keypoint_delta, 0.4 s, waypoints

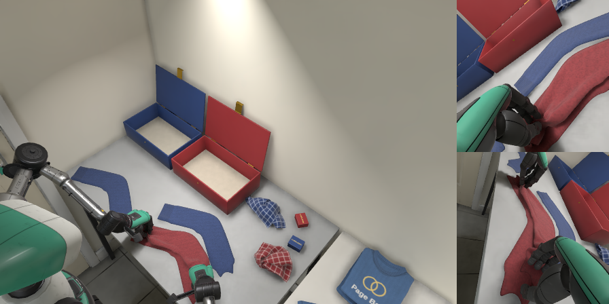R -115 1183 492, -1 100 0, -30 0 95, 34, tips 15 23 125, 21 71 125, 4 71 125, -12 72 122, -28 74 109. L -324 1178 698, 0 100 1, -56 0 -83, 3, tips 16 -40 124, 22 -57 127, 3 -58 126, -13 -58 123, -29 -59 110. Base. Camera 1205, -1 73 69, 100 1 0

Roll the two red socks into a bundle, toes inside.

R500500500502500496499500504t500500500i500500500m500500500r500500500l500500500 L500500500479500468521500532t499521501i499483499m501483499r501483499l502482498
